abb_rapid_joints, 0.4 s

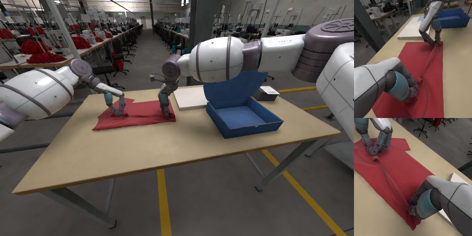R joints -40 146 69 93 94 -63 49, 789 -62 36, -38 1 -93, 91 21 -37, 0, tips 21 48 154, 31 63 155, 6 61 154. L joints 110 39 -64 72 98 -83 -19, 847 199 38, -34 -1 -94, -55 82 19, 0, tips 19 -48 153, 31 -63 155, 7 -63 154. Torso joints 292. Base. Camera 258 -17 432, 76 -15 -63, -20 -98 0
T_ROB_R: MoveAbsJ [-39.6,146.5,69.2,93.4,93.7,-63.2,48.7], vmax, fine, tool0;
T_ROB_R: g_MoveTo 0.0;
T_ROB_R: Set_thumb [20.6,47.6,153.7];
T_ROB_R: Set_index [30.7,62.7,155.0];
T_ROB_R: Set_middle [5.9,61.1,154.3];
T_ROB_L: MoveAbsJ [109.8,39.1,-64.0,72.5,97.5,-83.2,-19.4], vmax, fine, tool0;
T_ROB_L: g_MoveTo 0.0;
T_ROB_L: Set_thumb [19.0,-48.5,153.2];
T_ROB_L: Set_index [30.6,-63.1,155.1];
T_ROB_L: Set_middle [6.8,-63.0,153.7];
Set_torso [292.4];
Set_base [0.0,0.0,0.0];

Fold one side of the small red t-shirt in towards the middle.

T_ROB_R: MoveAbsJ [-39.5,146.4,69.2,93.4,93.7,-63.2,48.6], vmax, fine, tool0;
T_ROB_R: Set_thumb [25.3,80.4,138.9];
T_ROB_R: Set_index [27.9,39.9,144.2];
T_ROB_R: Set_middle [6.8,51.0,148.7];
T_ROB_L: MoveAbsJ [109.3,40.4,-64.2,75.0,97.7,-82.6,-18.3], vmax, fine, tool0;
T_ROB_L: Set_thumb [24.8,-80.0,139.8];
T_ROB_L: Set_index [28.3,-40.3,144.4];
T_ROB_L: Set_middle [6.8,-55.1,149.5];
